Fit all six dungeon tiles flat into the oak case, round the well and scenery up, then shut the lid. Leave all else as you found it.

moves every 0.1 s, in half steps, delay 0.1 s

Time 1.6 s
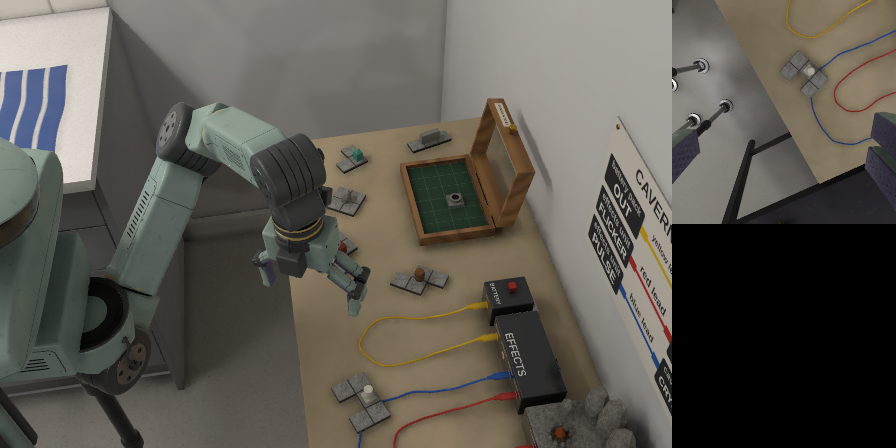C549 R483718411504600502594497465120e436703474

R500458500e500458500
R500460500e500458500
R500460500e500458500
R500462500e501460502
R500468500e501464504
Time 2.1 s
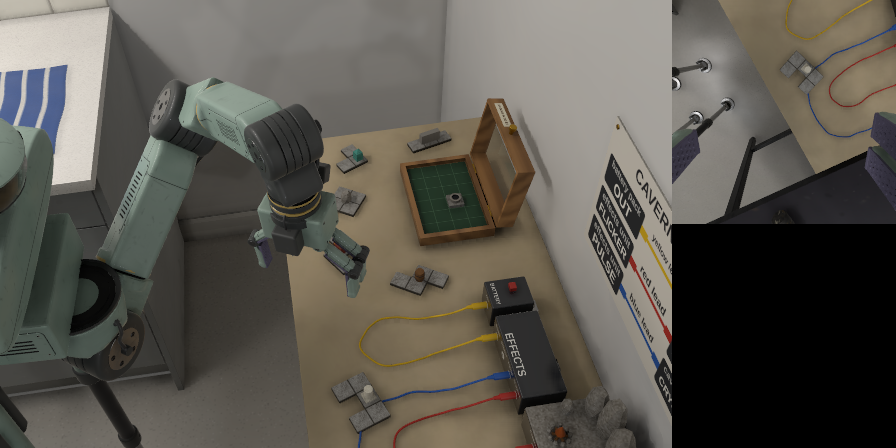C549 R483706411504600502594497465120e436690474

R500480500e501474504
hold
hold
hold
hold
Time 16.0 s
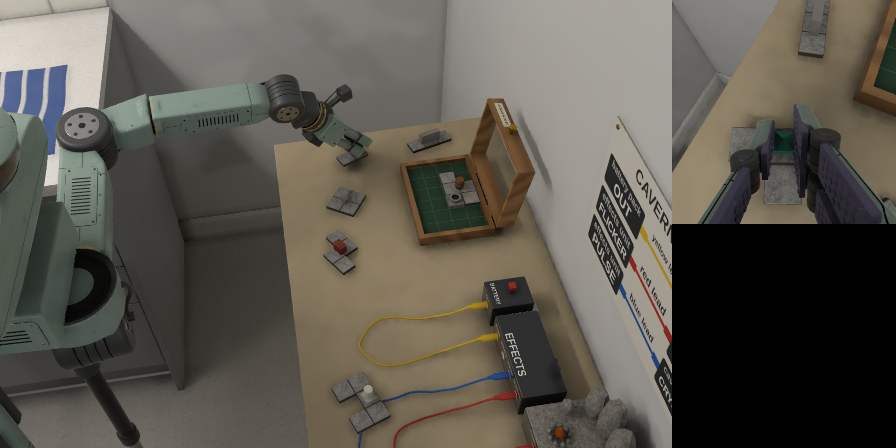C549 R499776552553578533552500415014e381725502

R553452431500516500500
R564474419500520500500
R569484410500520500500
R569494410498520501500
R569498410499520498500
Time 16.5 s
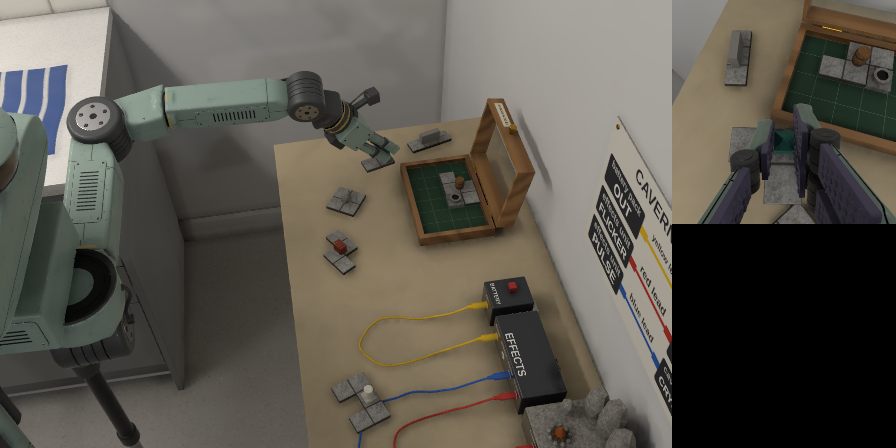C549 R516769531558578524537500407014e391721502

R568502413499520498500
R569502410500522500500
R565502416500520500500
R559504423500518500500
R550510434500516500500
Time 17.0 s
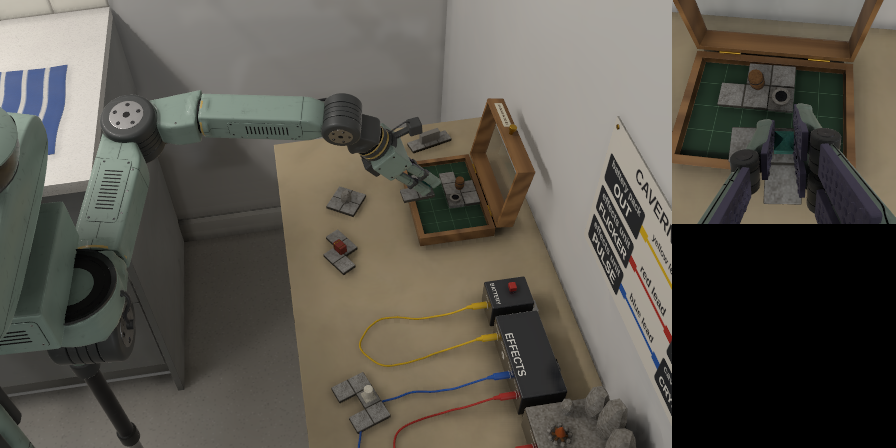C549 R533770509561578513520500402014e405721502

R543516444499514498500
R529526464499508498500
R513532482500504500500
R504526494
R501518497
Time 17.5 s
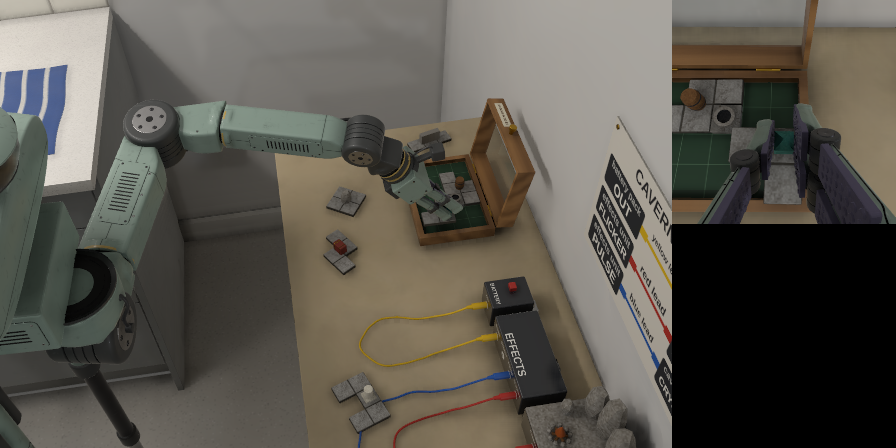C549 R540776500562578508513500401014e412725502

hold
hold
R498500501
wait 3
R503504501500498500500
R503510501497496499500
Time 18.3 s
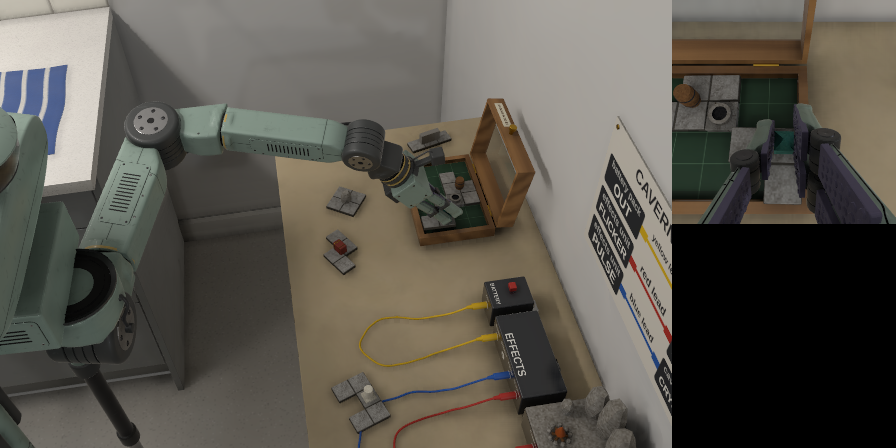C549 R540777500562578508513500401014e412725502

R503514501497496499500
R500514500500498500500
R499510498
R499508498
R500506500
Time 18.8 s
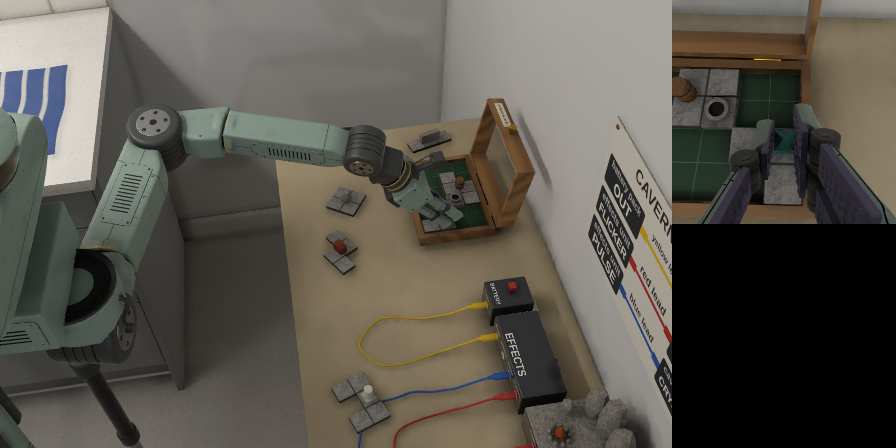C549 R540780500562578509515499401014e412727502

R500506500
hold
hold
hold
R500500500500500500510
R500500500500500500509
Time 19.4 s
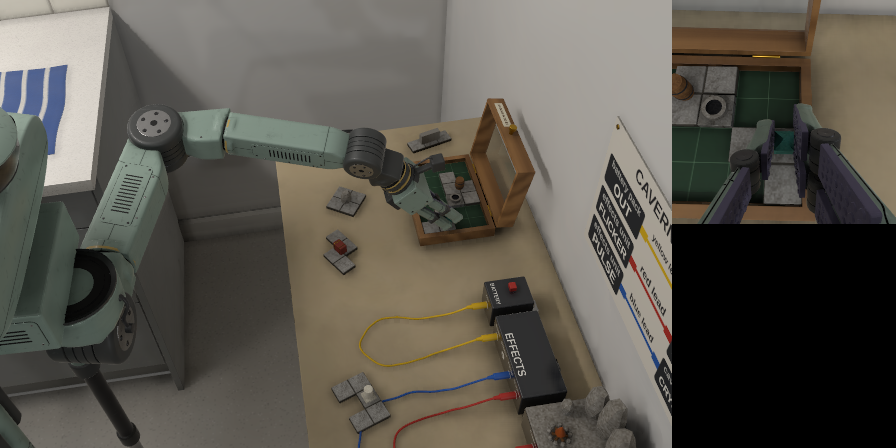C549 R540781500562578509515499401014e412727502

hold
hold
hold
hold
R500494500
R500482500
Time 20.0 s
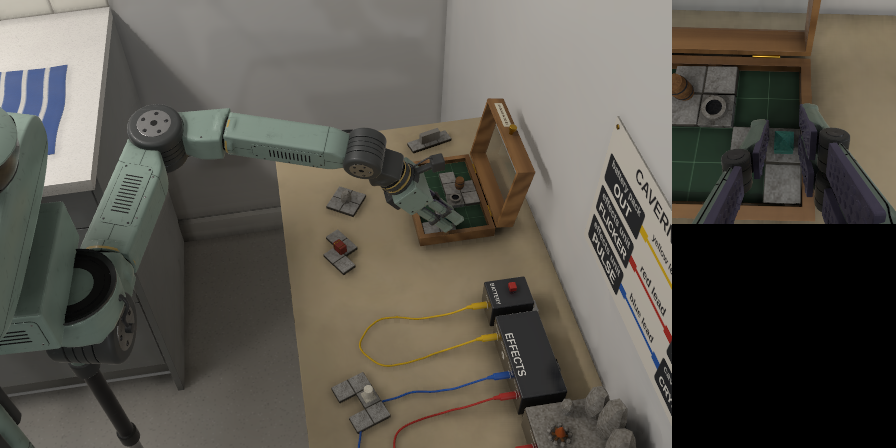C549 R540781500562578509515499401023e412727502

R495468493500504500500
R490456480499508498500
R480458458501516497516
R466470432501528497500
R457484412500536496500
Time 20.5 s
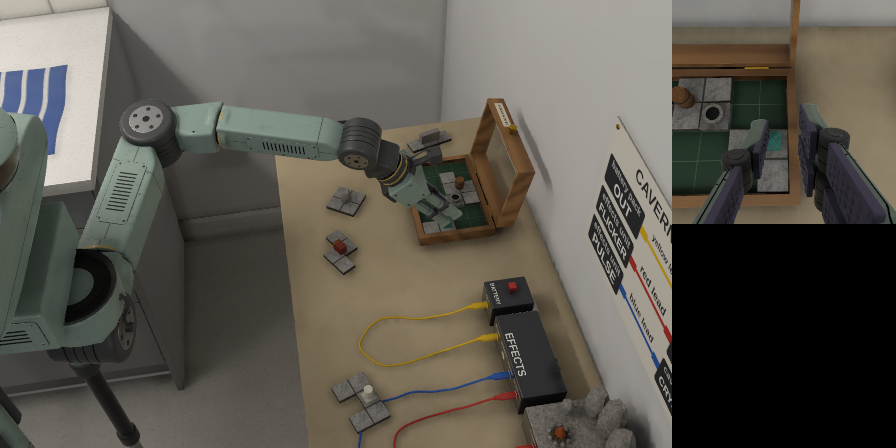C549 R537772494564577504507500400025e407723502

R453494407498540494500
R452498405498540494500
R454500404499540496500
R453502402499540496500
R454500404496540495500
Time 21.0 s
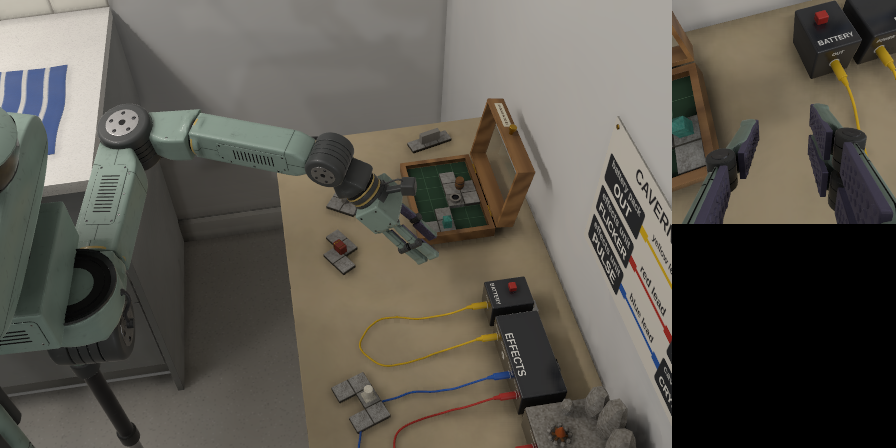C549 R526771472565574484476500403039e399728504

R451500403496540495500
R451500403497542497500
R453502402497542497500
R454502404497540497500
R454502404496540495500
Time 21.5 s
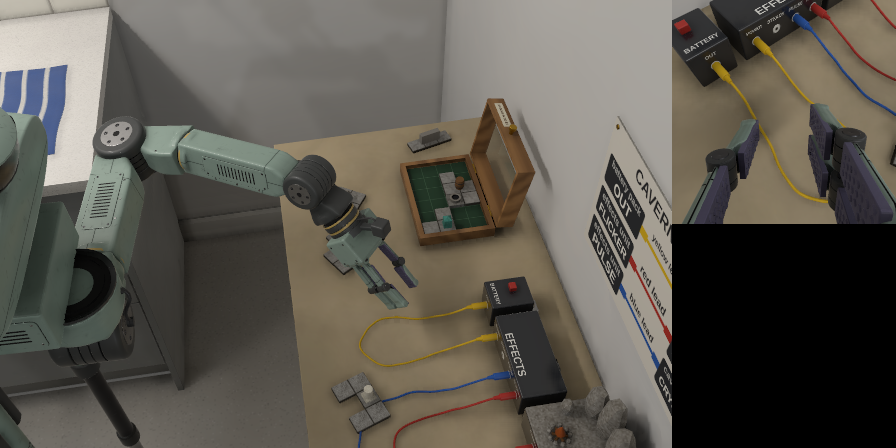C549 R513771444556571458440500420039e396737505

R453502402494540496500
R454504406495540498500
R457508413495538498500
R464514426497532499500
R472520442497524499500
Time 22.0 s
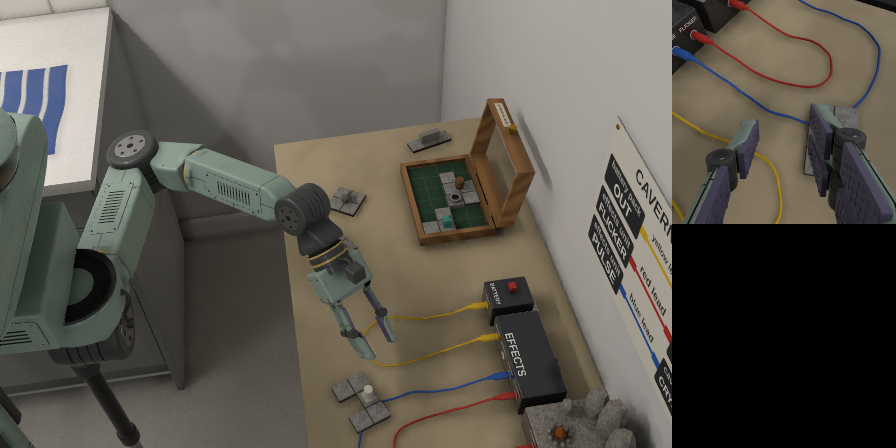C549 R502772420541567438416500445039e401746504

R482522464497514499500
R492522484498506501500
R499514496
R500508500
hold
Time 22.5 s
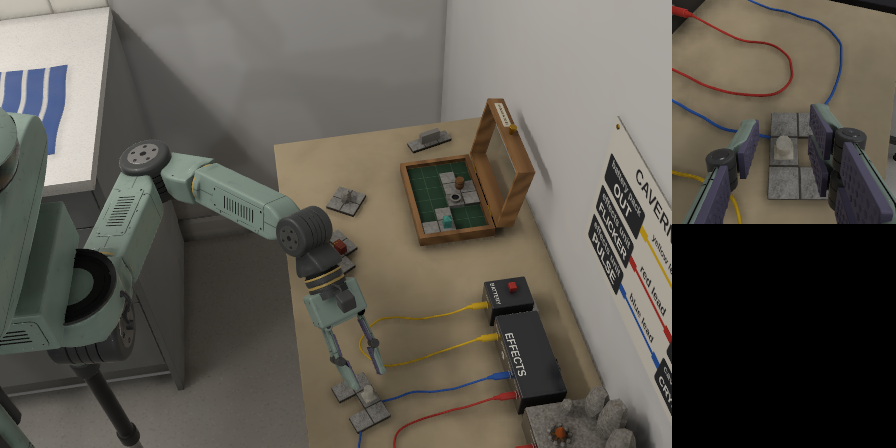C549 R499777413535567434412500453039e403749504

hold
hold
R502514495500502500486
R505526492
R505532490
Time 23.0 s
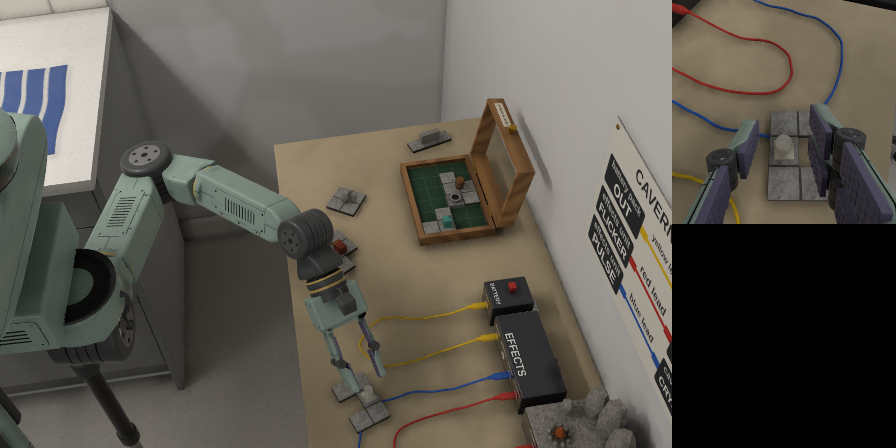C549 R499779412535567434411500454037e404750504

R504530492
R502524495
R501518497
hold
hold
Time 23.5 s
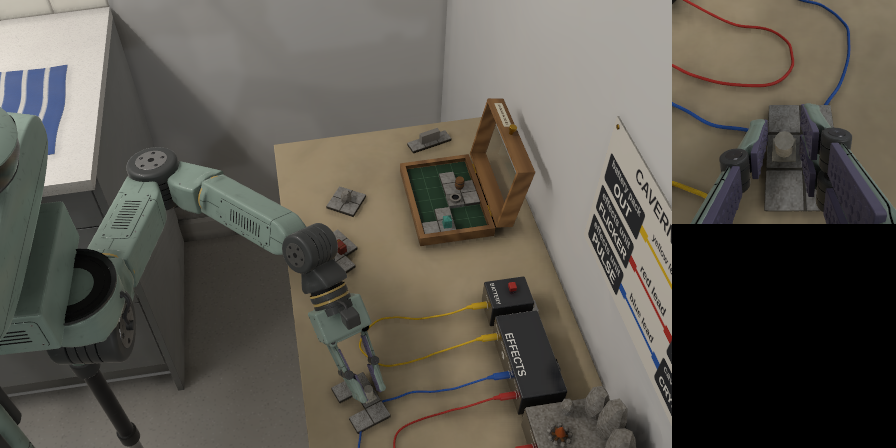C549 R500785411535567434411500454025e405753503

R500500500500500500483
hold
hold
hold
hold
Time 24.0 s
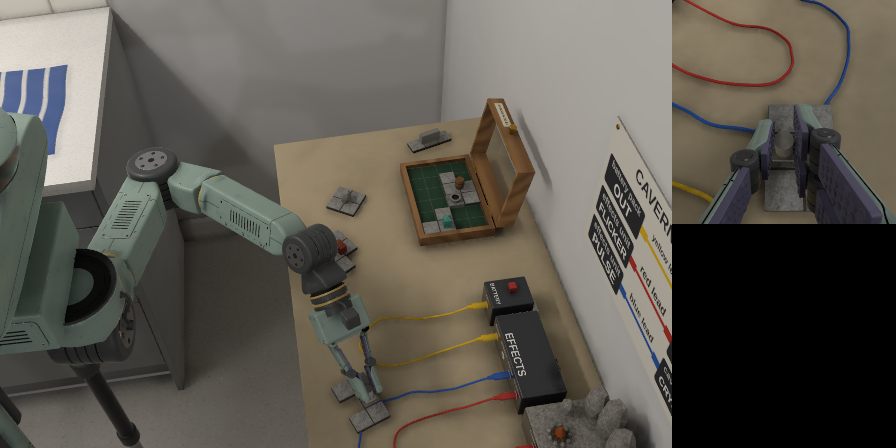C549 R500785411535567434411500454014e405753503

hold
R500498500500500500494
R500488500
R501476502
R502454510500498500500
R508436523500494500500
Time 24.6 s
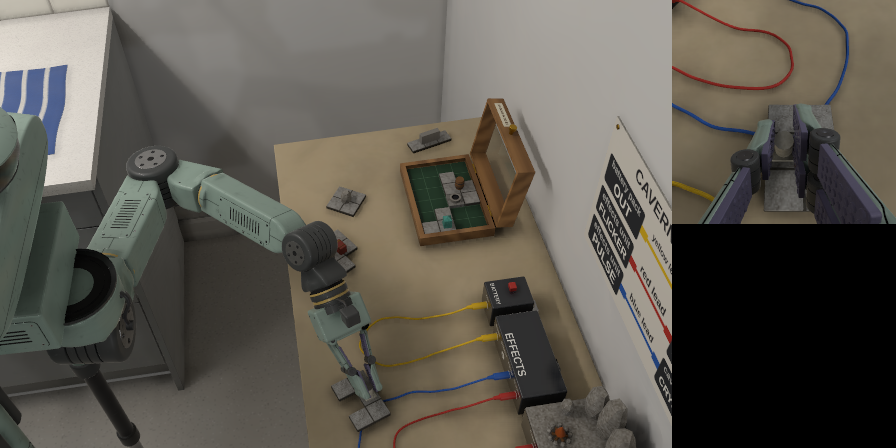C549 R500782411535567434411500453014e405750504

R516438549500486500500
R527452578500478500500
R534470596497474499500
R536484604499472498500
R536496604500472500500
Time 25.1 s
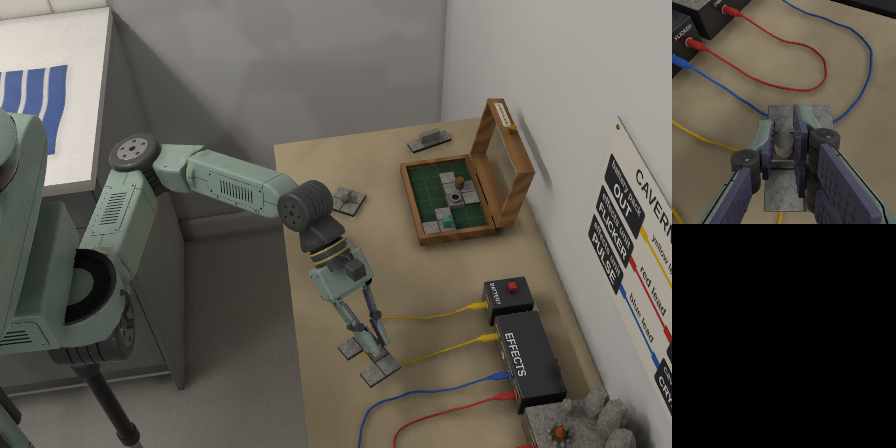C549 R505769429545566440420500440014e397746504

R537498606500470500500
R536500604500472500500
R536500604502472499500
R536500604502472499500
R536500604500470500500
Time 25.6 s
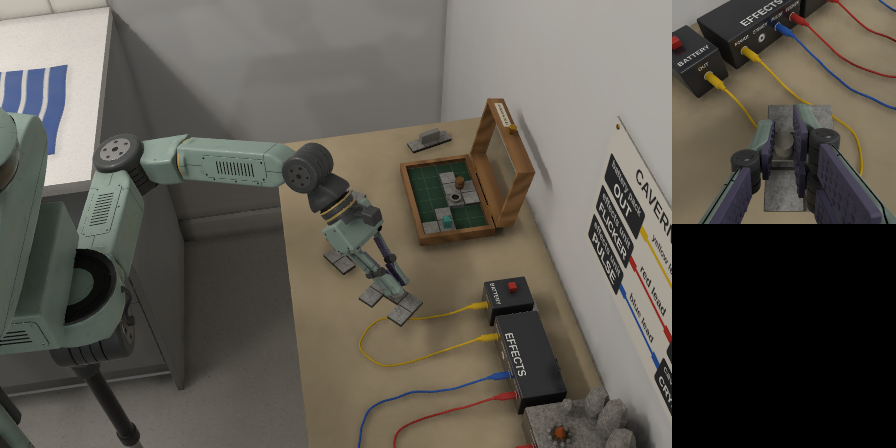C549 R515769457559566454438500421014e392745504

R535500606500470500500
R536500602502470499500
R536500604502470499500
R537498606500470500500
R537498606500470500500
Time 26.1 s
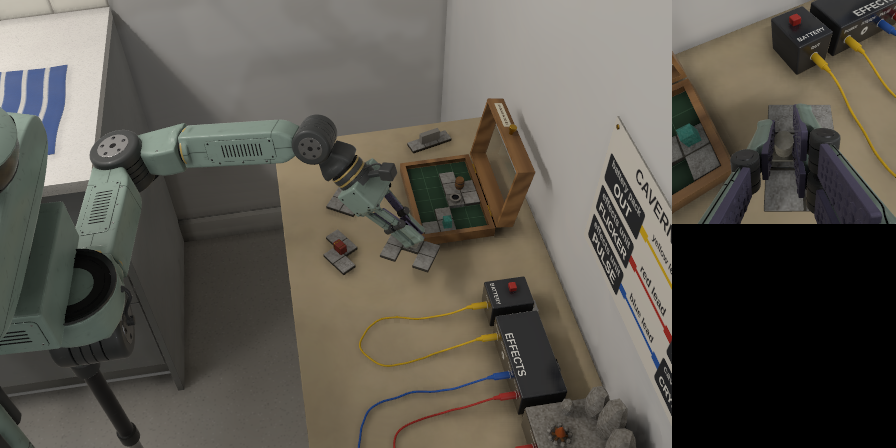C549 R524769485569566471461500408014e393742505

R536500604502470499500
R536500602502472499500
R536500604502472499500
R539500605500470500500
R539500605500470500500
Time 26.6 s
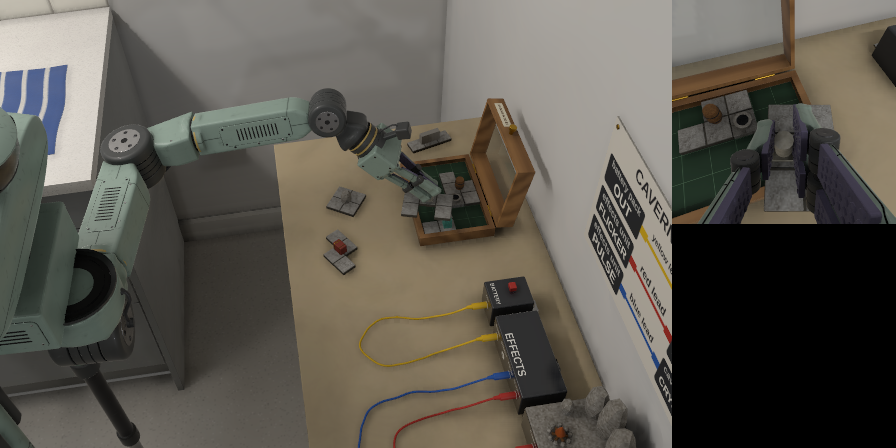C549 R532769510574567488484500401014e398740505

R536502598502472499500
R533504590502474499500
R528508575502478499500
R524514564502482499500
R515526539502488499500
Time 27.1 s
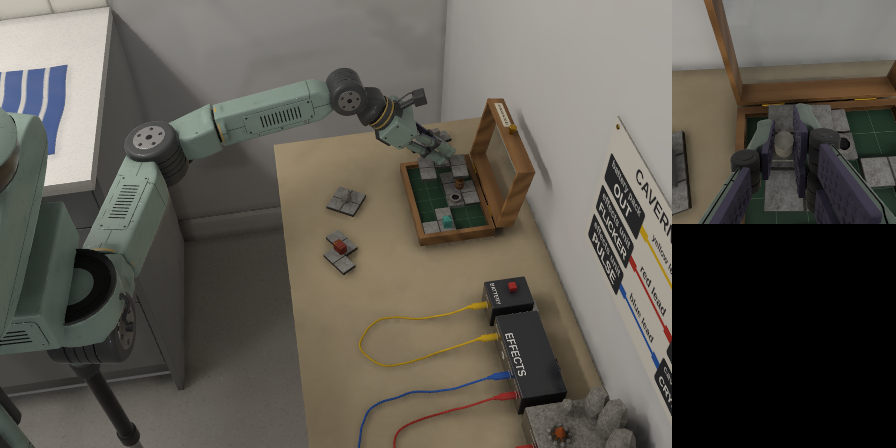C549 R541771537574567506509500400014e411738503

R509532518
R503528503500496500500
R502516499500498500500
R499508498
hold
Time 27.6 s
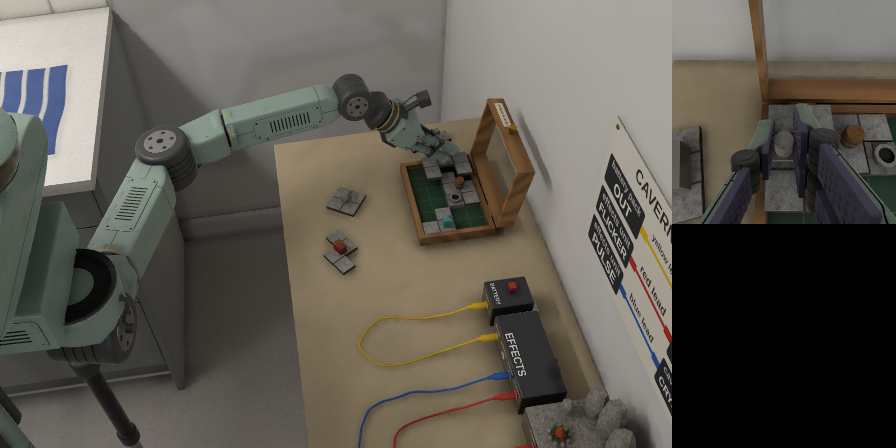C549 R543776541574567510514500401014e413740503

hold
hold
R501506497
R501510497
R501514497
R500514500
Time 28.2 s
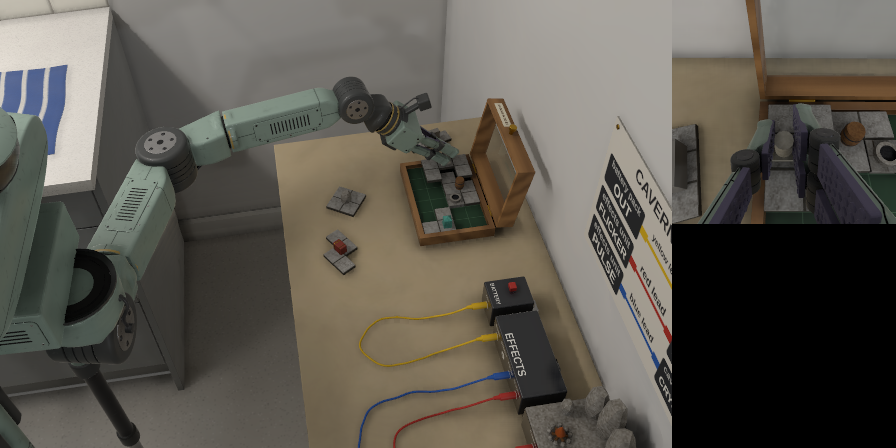C549 R543778541574567510513500401014e413741503

R500514500500502500500
R501510502
hold
R500504500
R500502500
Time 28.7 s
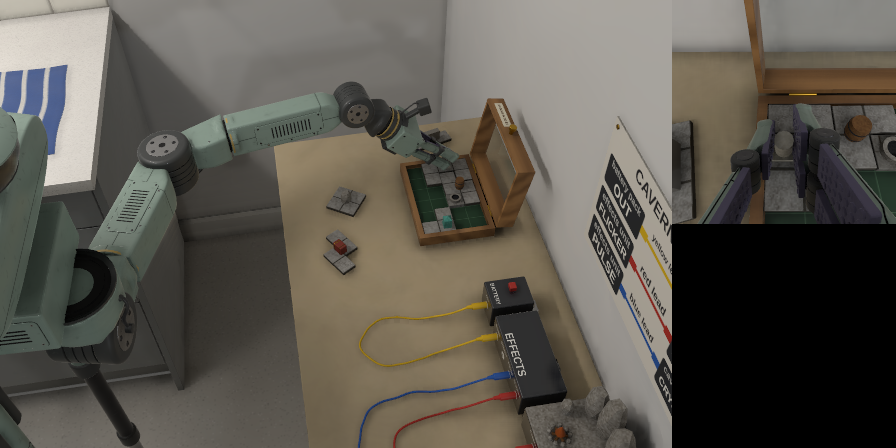C549 R543781541574567509513500401014e413743503

hold
hold
hold
R500500500500500500510
R500500500500500500509
hold
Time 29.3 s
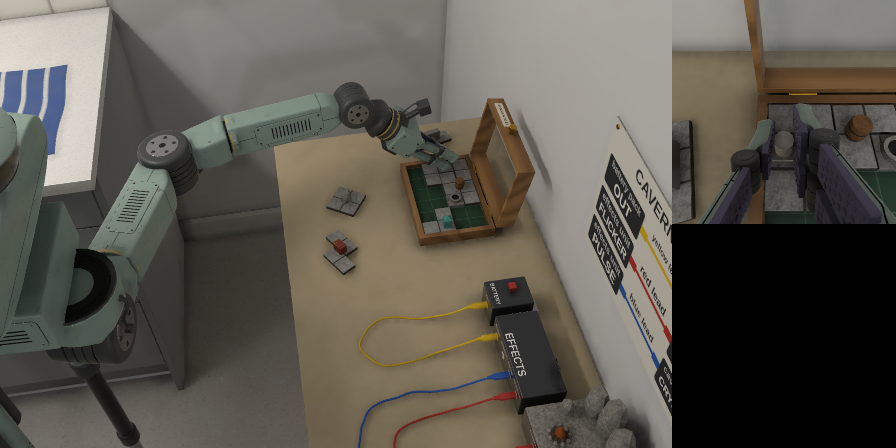C549 R543781541574567509513500401014e413743503

hold
R500494500
R500484500
R500468504500498500500
R496454512499496498500
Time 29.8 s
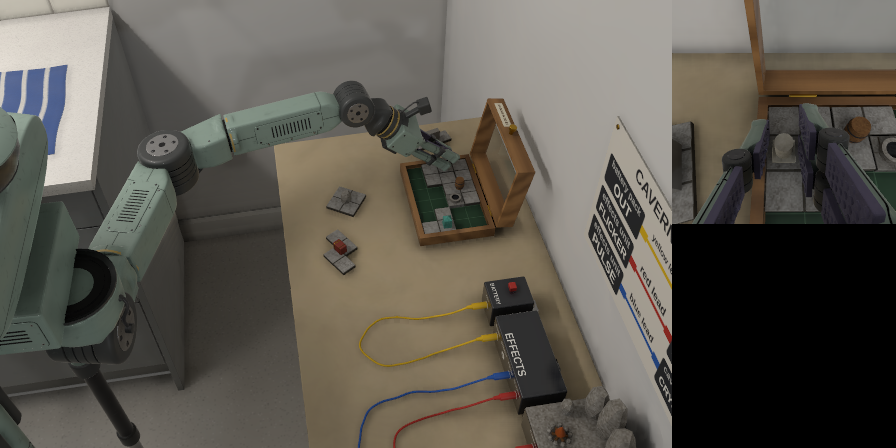C549 R543779541574567510513500401023e413741503

R487454535499490496517
R476468567500480496500
R468486586502472493500
R469502588504470492500
R475516576504476492500
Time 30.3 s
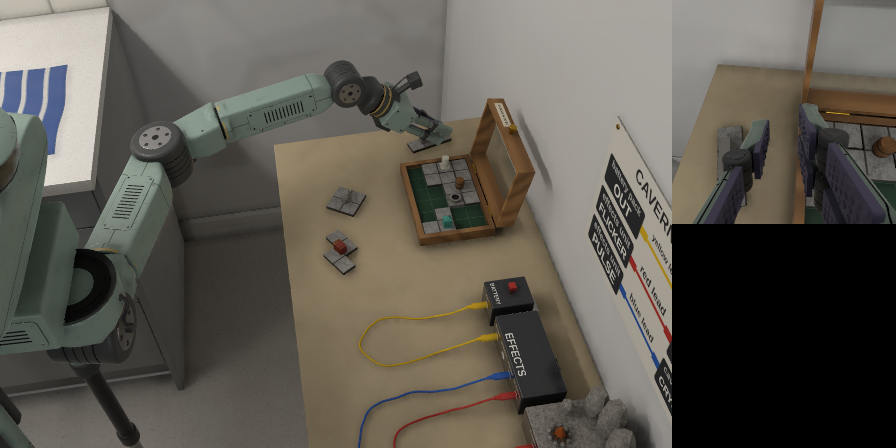C549 R538771553574564519526499403023e411738503

R483528551502484495500
R490532529501490497500
R496524512
R499516503
hold
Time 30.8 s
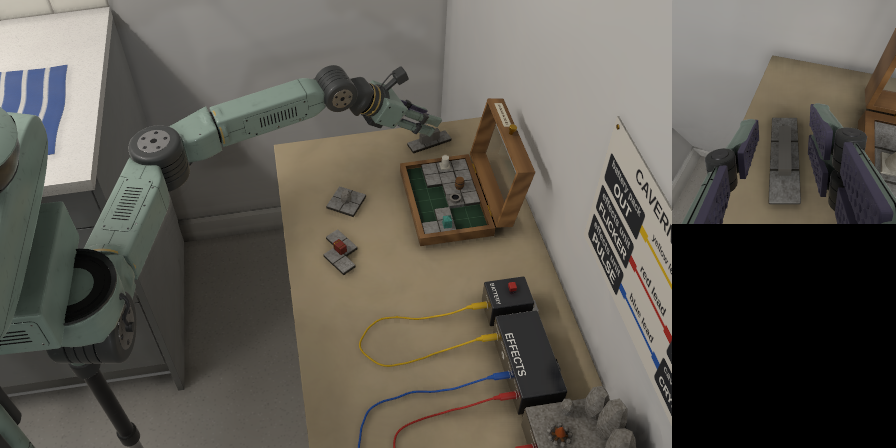C549 R534777565573561530538500408040e409741504

hold
hold
R506514500500500500483
R511528502
R514536503
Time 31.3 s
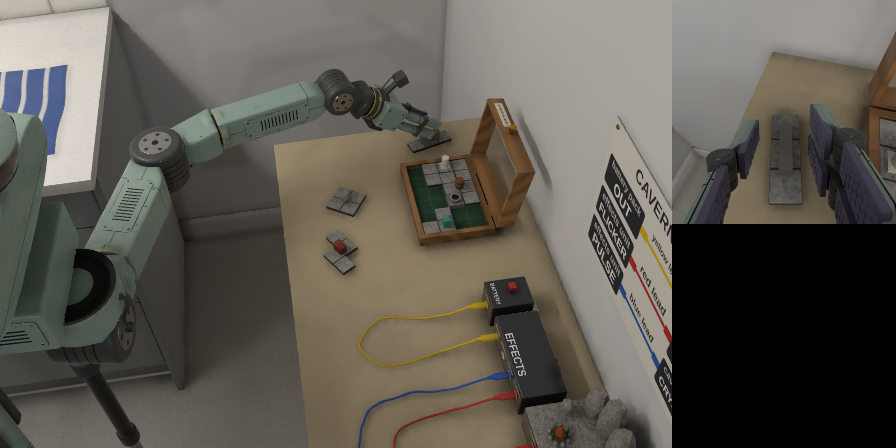C549 R535779565573561530538500408037e410741504

R512530504
R507522502
R504518500
R502510499
hold
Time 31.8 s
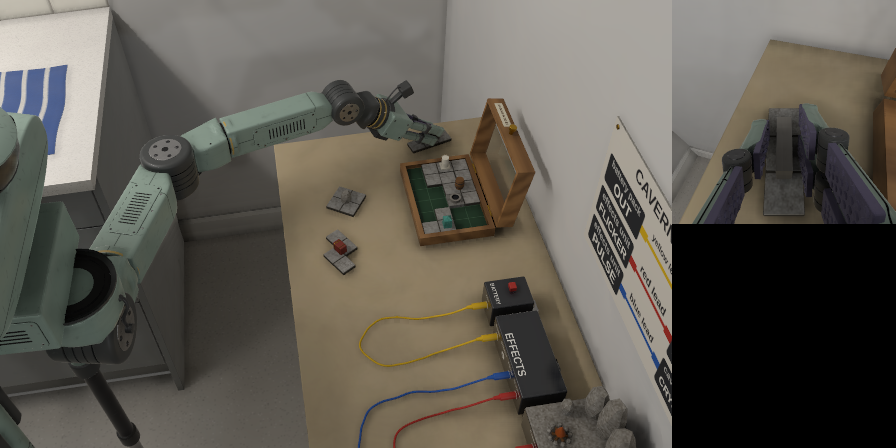C549 R537786566573561530538500408023e413745503

hold
R500500500500500500484
hold
hold
hold
hold
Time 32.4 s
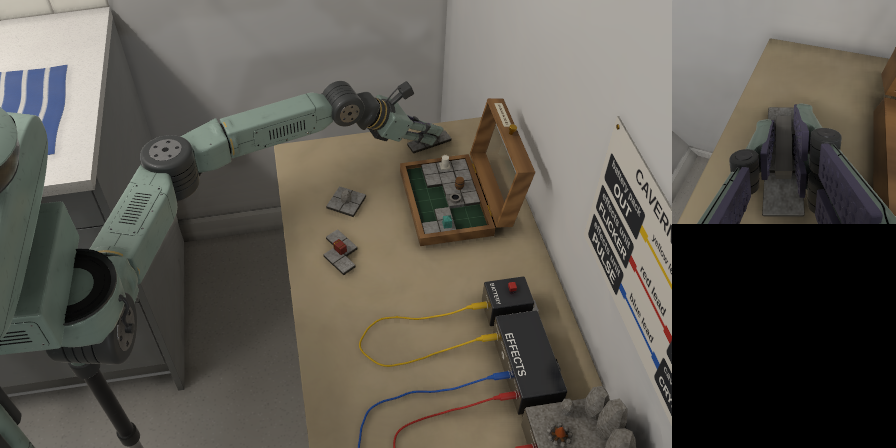C549 R537786566573561530538500408012e413746503

hold
R500498500500500500495
R500486500
R499472498
R498448494500496500500
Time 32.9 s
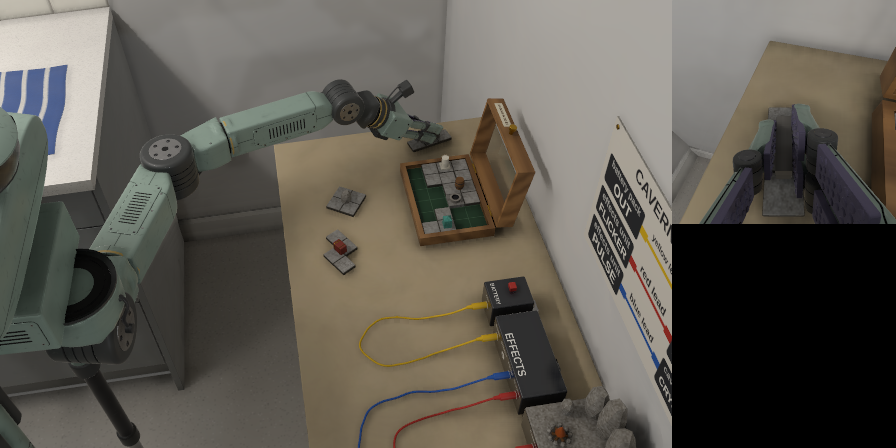C549 R537784566573561530538500408011e413744503

R497432491500490500500
R495436481500478500500
R491458471499470503500
R491474465500464500500
R491488463500460500500e505446492
